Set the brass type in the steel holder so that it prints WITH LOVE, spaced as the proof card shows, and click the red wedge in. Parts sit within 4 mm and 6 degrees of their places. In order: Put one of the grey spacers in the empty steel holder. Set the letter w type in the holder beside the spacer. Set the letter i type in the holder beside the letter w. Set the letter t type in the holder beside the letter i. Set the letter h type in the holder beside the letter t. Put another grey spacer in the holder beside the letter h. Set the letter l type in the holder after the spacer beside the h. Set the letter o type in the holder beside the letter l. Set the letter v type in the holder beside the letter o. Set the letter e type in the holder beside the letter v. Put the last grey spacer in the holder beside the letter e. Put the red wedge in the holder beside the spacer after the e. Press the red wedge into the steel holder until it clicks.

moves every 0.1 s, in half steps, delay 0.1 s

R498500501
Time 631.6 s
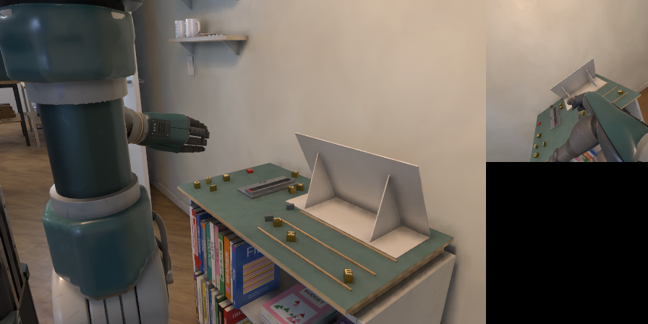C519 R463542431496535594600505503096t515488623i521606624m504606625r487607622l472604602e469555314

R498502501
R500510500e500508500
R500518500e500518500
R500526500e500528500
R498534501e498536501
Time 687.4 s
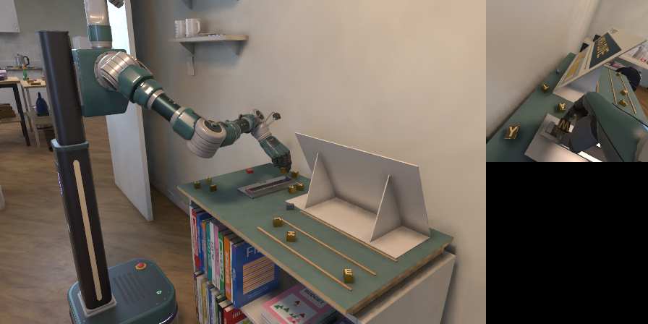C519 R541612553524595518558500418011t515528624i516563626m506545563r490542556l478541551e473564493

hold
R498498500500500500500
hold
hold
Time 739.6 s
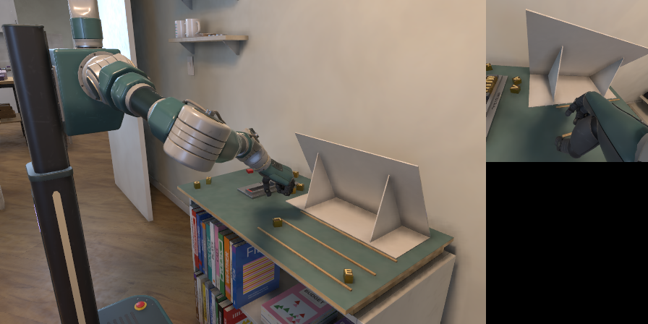C519 R528607483499595533600500505027t515518624i515576625m506543574r490540566l479539560e479534391

R498512433498474500500
R496520467500484500500
R496522491500492500500
hold
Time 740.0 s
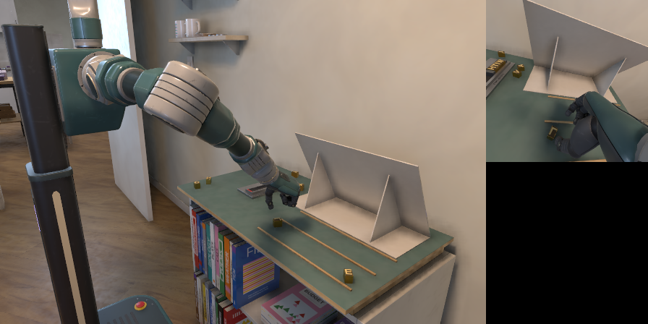C519 R528610469493595531597499524027t515518624i515576625m506543574r490540566l479539560e475519386

hold
R498498502500500500500
hold
hold
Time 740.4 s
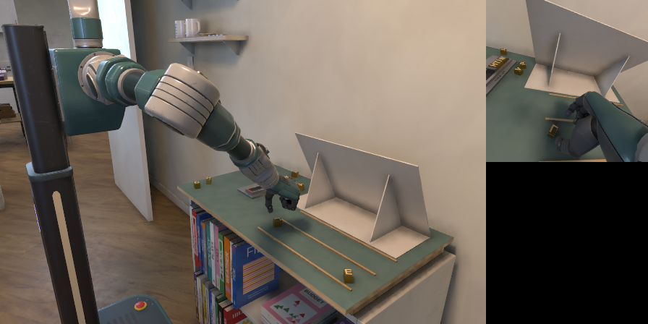C519 R528612469492595531597500526027t515518624i515576625m506543574r490540566l479539560e476520386

R495510505500502500500
R494522509500504500500
R492538513500506500500
R493546515500508500500
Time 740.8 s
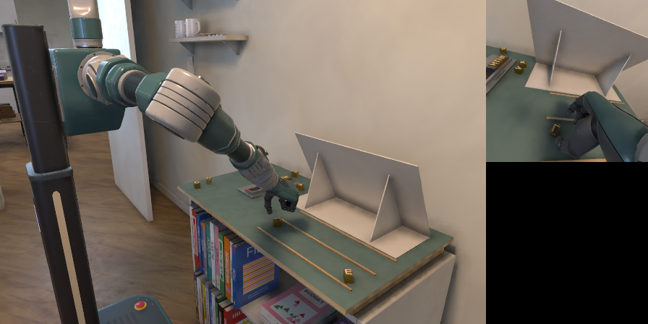C519 R527614470492595531597500524027t515518624i515576625m506543574r490540566l479539560e476523386

R494542513500508500500
R494528509
R495514505
hold
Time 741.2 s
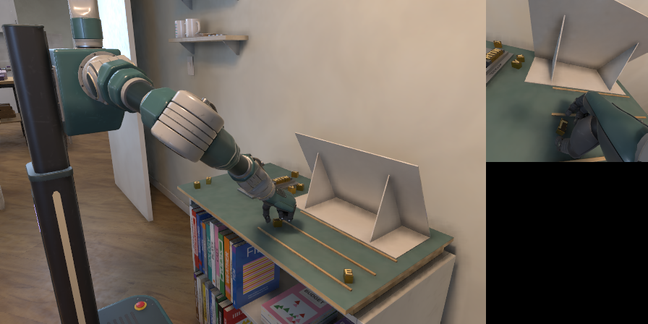C519 R526622472493595531598500520027t515518624i515576625m506543574r490540566l479539560e477531388

hold
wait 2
Rt500505500i500495500
hold
hold
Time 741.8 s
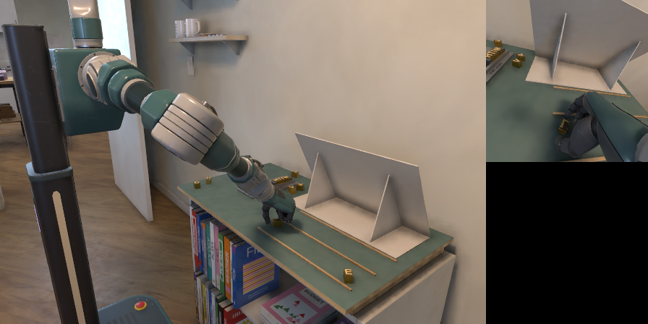C519 R526623472494595531598500520024t515520624i516574625m506543574r490540566l479539560e477532389

Rt500503500i500496500
Rt500503500i500496500
Rt500503500i500496500
Rt500504500i500496500
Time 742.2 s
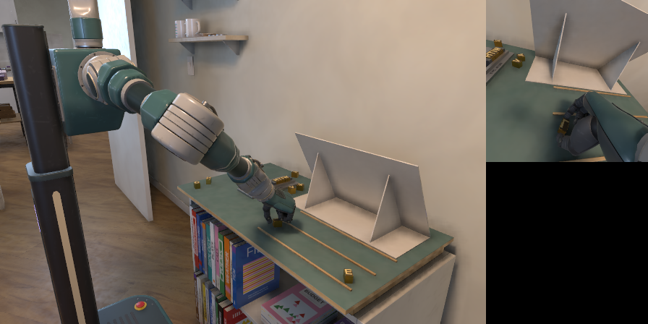C519 R526623472494595531598500520017t515524624i516569625m506543574r490540566l479539560e477532389

Ri499496500
Rt500504500i500495500
Rt500504500i500495500
Rt500499500i500499500
Rt500504499i500495498l500500499
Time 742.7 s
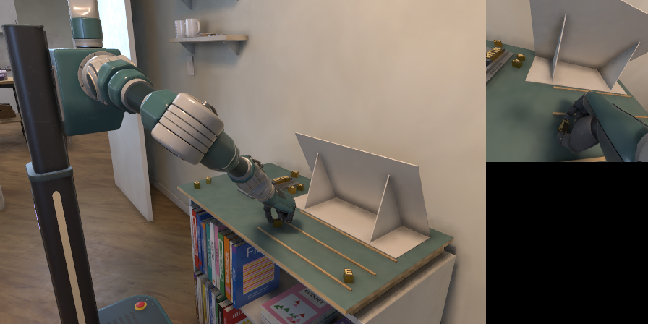C519 R526623472494595531598500520012t515528625i515565626m506543574r490540566l479539560e477532389

Rt500508498i501491497m500500497r500500497l500500498
Rt501512497i502489497l501500497
R498490500m500500497r500500497
R498472502m500500497r500500497l501501497
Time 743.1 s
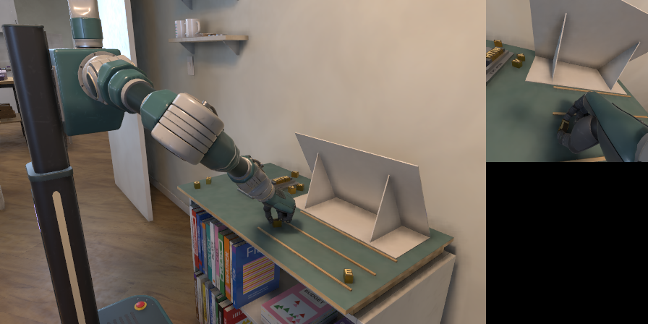C519 R526623472493595531598500520011t515528624i516564625m506543571r490540563l479539557e477532389

R499454516500506500500i501489497m500500497
R497444540500516500500m500500497r500500497l500500498
R493450568500526500500m500500497r500501497l500500498
R493466590500536500500
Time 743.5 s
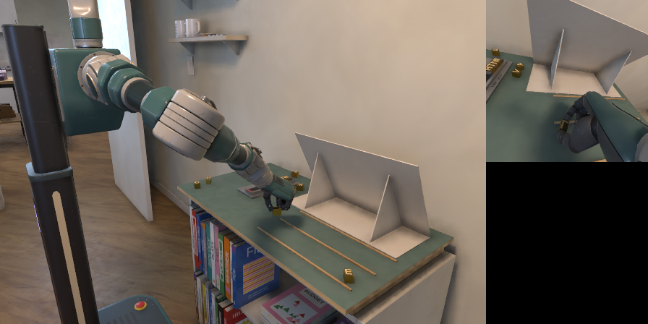C519 R526614478496595532599500512011t515528624i516564625m506544568r490540560l479539554e477530389

R494480601500544500500m500500497r500501497l500501498e527618576
R493486602500548498500e528622601
R492490598500552498500e524616620
R492494596500554500500m500501498r500501499l500501499e520604636
